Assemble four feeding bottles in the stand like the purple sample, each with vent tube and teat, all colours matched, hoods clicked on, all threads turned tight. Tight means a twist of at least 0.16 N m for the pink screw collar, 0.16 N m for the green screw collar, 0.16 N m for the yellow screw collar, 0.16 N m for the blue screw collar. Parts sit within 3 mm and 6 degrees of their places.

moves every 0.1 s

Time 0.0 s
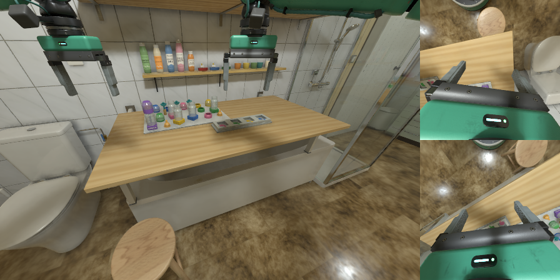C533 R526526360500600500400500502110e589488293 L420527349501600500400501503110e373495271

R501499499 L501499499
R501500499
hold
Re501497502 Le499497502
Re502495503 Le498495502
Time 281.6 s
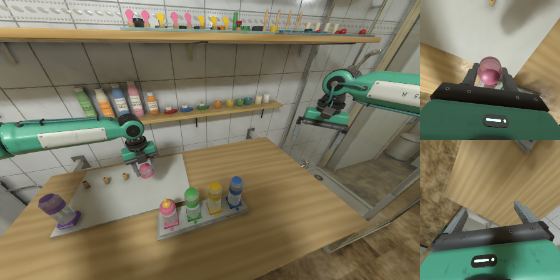C533 R593574358500600500413500549110e642522277 L436608352500600500586500551053e362539295

L533478461e507486503
L534478461e509485505
L534479461e512484507
L535482460e514484509
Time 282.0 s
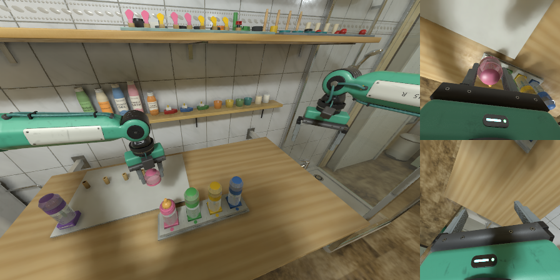C533 R593574358500600500413500549110e642522278 L450599335500600500586500551053e366532297

L533488461e517486511
L526507470e516495514
L517526481e512506515
L508531490e507512513
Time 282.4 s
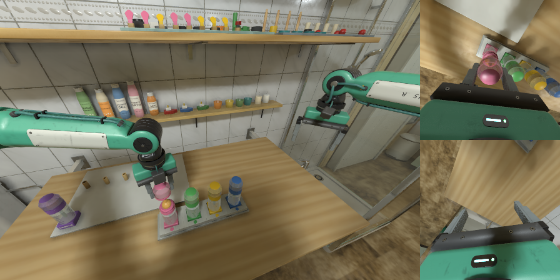C533 R593574358500600500413500549110e641522278 L461601323500600499586501551053e372529302

L502526496e504512509
L500517498
L499510498
hold
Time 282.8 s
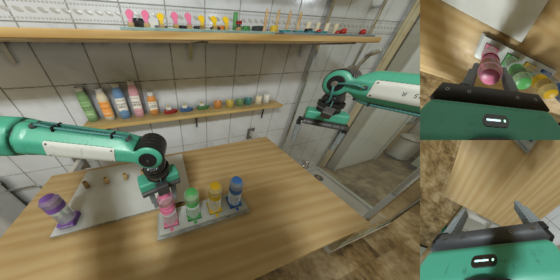C533 R593574358500600500413500549110e642522277 L462610321500600499586500551053e373533304

hold
hold
hold
L500500499
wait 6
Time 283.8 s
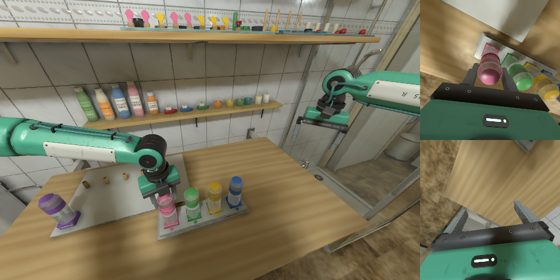C533 R593574358500600500413500549110e642522278 L462611321500600499586500551053e373533305

L499503500
L499506500
L499508500
L499508499
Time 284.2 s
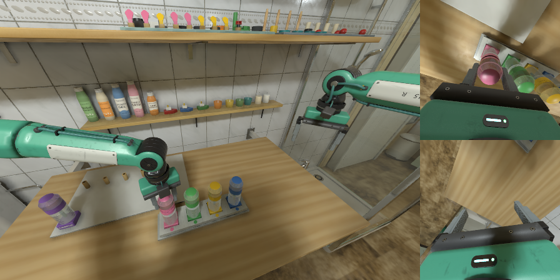C533 R593574358500600500413500549110e642522278 L462614322500600499586500551053e373534305

L499508499
L499508499
L500510499
L499515499
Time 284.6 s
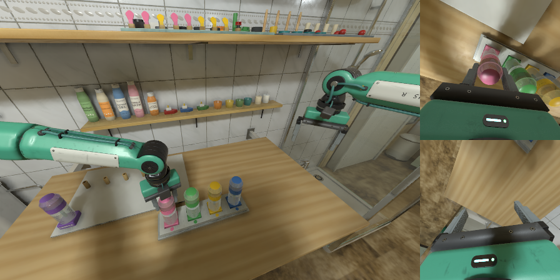C533 R593574358500600500413500549110e641522278 L462616323500600500586500552053e373536307

L499515499
L499513499
L499508499
L499503499e502499501
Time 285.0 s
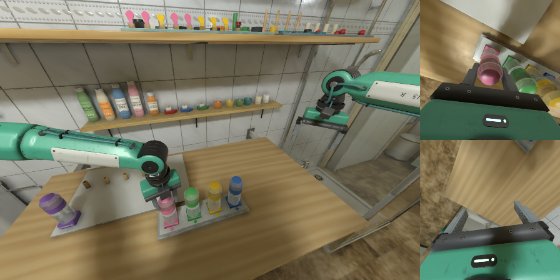C533 R593574358500600500413500549110e641522278 L462616322500600499586500552053e373536307

L499497498
L499492498
L499491498
hold
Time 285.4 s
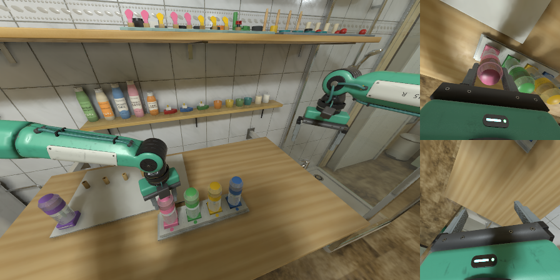C533 R593574358500600500413500549110e642522277 L462614322501600499586500552053e373535305

hold
hold
L499503499
L499506499500500500515
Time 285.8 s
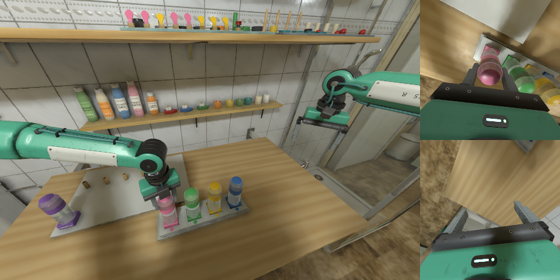C533 R593574358500600500413500549110e642522277 L462615322501600499586500552053e373535305

L500505498
hold
hold
L499498499
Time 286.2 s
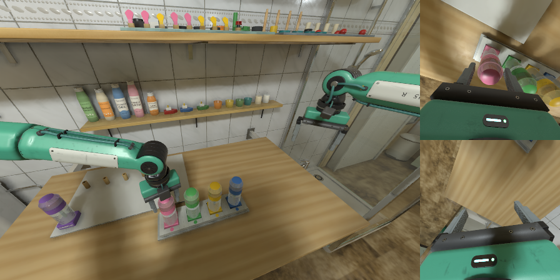C533 R593574358500600500413500549110e642522278 L462616322501600499586500552068e373536306

L499490499
L500481499
L503471496e502485495
L507465491e506481496
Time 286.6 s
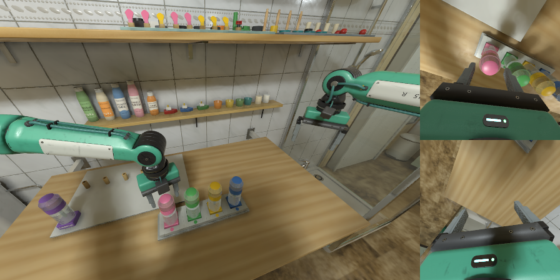C533 R593574358500600500413500549110e642522277 L462608321501600500586500552068e373532304

L516464481e511479500
L524466472e520476505
L529471467e526475508
L531476466e530476509
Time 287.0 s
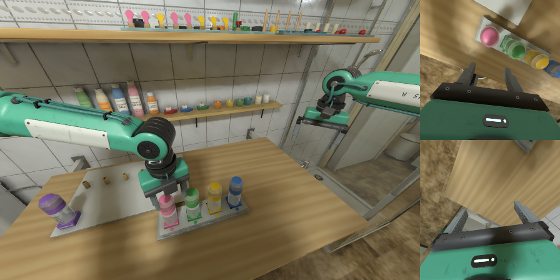C533 R593574358500600500413500549110e642522278 L474592309500600500586500552068e381521305

L528482468e529480509
L523487474e525484507
L516494481e519490506
L510500487e513496505
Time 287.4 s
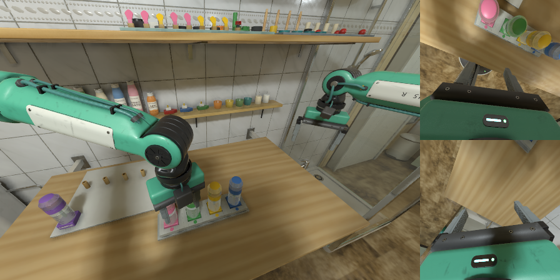C533 R593574358500600500413500549110e641522278 L483588299500600500586500552068e392513308

L504501493
hold
hold
hold
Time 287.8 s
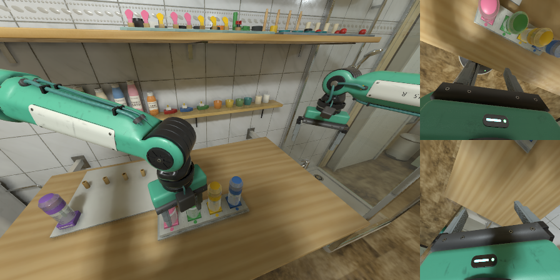C533 R593574358500600500413500549110e641522278 L484588298500600499586500552068e394512309

hold
L499500499
hold
hold
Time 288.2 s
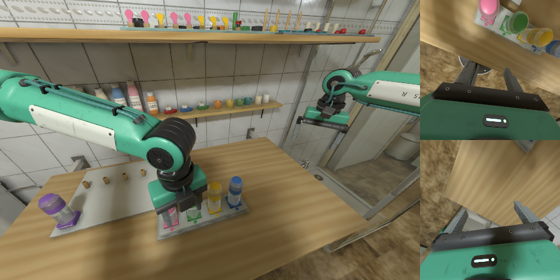C533 R593574358500600500413500549110e641522278 L483588298500600499586500552068e393512309

hold
hold
hold
hold
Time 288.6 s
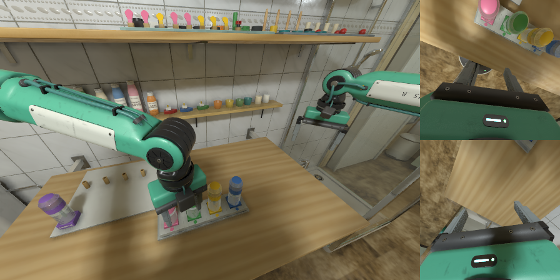C533 R593574358500600500413500549110e641522278 L483588298500600499586500552068e393512309

done
